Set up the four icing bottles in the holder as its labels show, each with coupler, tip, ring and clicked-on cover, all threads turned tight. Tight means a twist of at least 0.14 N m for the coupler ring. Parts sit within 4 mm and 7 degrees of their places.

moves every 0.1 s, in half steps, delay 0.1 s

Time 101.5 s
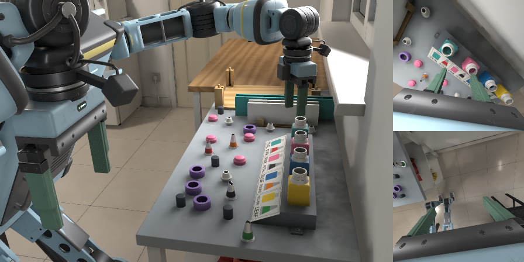C524 R462564349500600500476500403110e413539298 L560592482500600500526500404055e506539536

L490534601500448500500e460512569
L490538600500448500500e457512564
L489542597500448500500e460514557
L488550593501448502481
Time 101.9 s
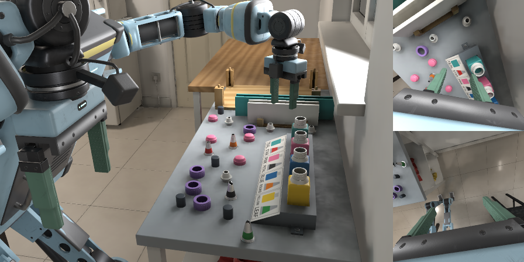C524 R462564349501600500476500403110e413538298 L557597504500600499562499421055e497542552

L491554589501450502500
L492562581500450500500
L492570569500450500500
L494566548500458500500
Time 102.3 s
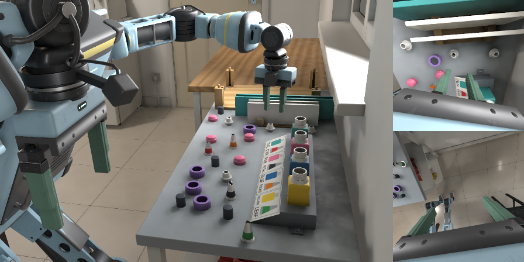C524 R462564349500600500476500403110e413538298 L555609523499600499587500451036e489547561

L499550525500472500500
L500530508500484500500
hold
hold
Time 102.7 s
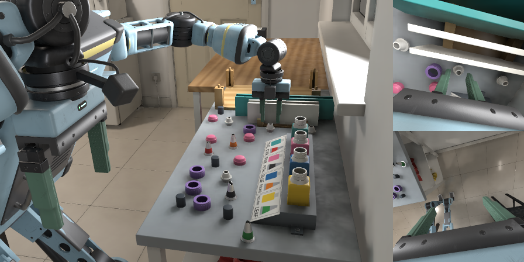C524 R462564349500600500476500403110e413538298 L554621530499600499596500473036e487551563

L500500500
hold
L500506500
L500516500
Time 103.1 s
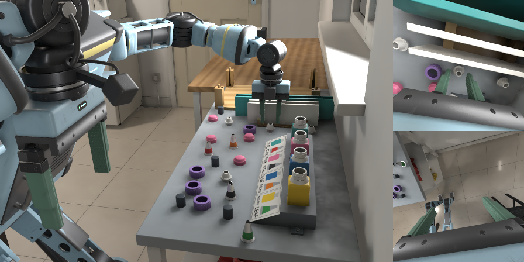C524 R462564349500600500476500403110e413538298 L554621530499600499596500473036e487551564

L502522501502500499500
L502518499
L501510498
hold
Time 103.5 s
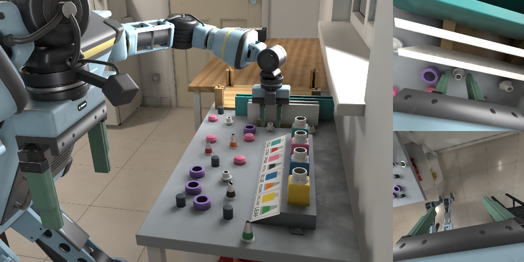C524 R462564349500600500476500403110e413538298 L554625530500600500596500473036e487552563

hold
L500500500500500500477
hold
hold
hold
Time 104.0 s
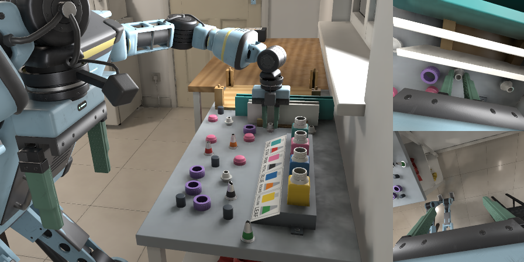C524 R462564349500600500476500403110e413538298 L554625530500600500596500474019e487552563

L500496500500502500500
L500478500500508500492
L501456496500516500500e499480502
L506436481500526500500e506474495
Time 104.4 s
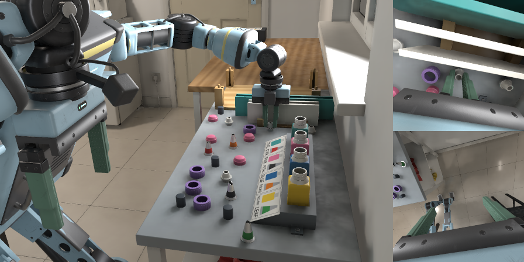C524 R462564349500600500476500403110e413538298 L554623530500600500596500471018e487552563

L511426464500532500500e515476486
L516428446499534502500e525476474
L522438436499534502500
L524446430500534500500
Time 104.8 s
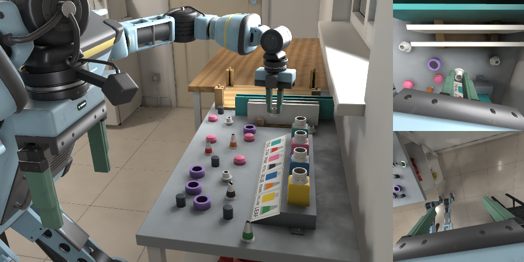C524 R462564349501600500476500403110e413538298 L557608523500600500587500450018e490546560

L525450424500534500500
L526456422500534500500
L526462420501534498500
L524476422501534498500e538484438
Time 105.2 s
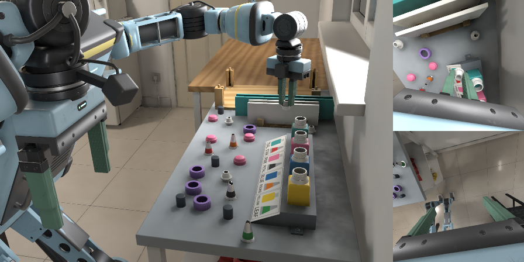C524 R462564349500600500476500403110e413538298 L562597507499600500571500430018e499542549

L523490425498530499500e530488442
L517508451498522499500
L508522480500514500500
L501518496
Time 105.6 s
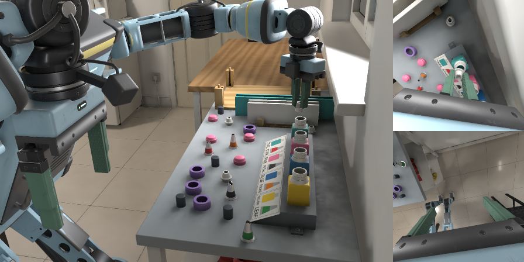C524 R462564348500600500476500403110e413538298 L567595492500600499554500416018e505540538

hold
L500500500
hold
hold
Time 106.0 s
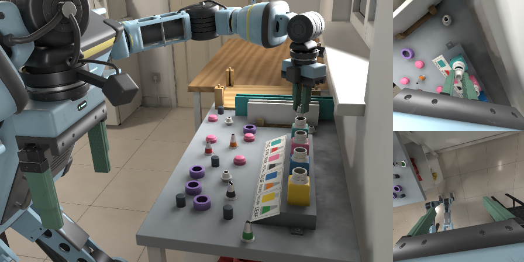C524 R462564349500600500476500403110e413538298 L567597491500600499552500414018e506541537

L500504500
L499508498
L499510498
L500510500
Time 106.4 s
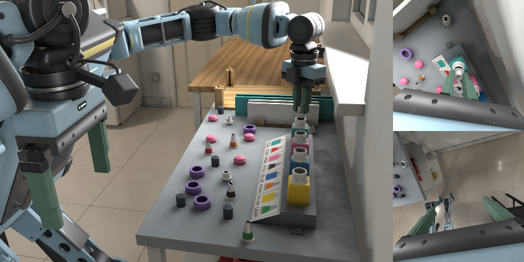C524 R462564349500600500476500403110e413538298 L567598491499600500552500414018e506542537

L500510500
L500510500
L500510500
L500510500
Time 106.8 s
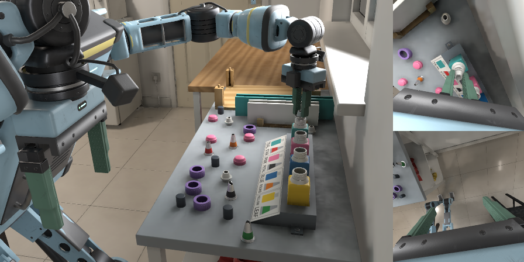C524 R462564349500600500476500403110e413538298 L567600491499600500552500414018e506543537

hold
hold
hold
L500500500500500500512
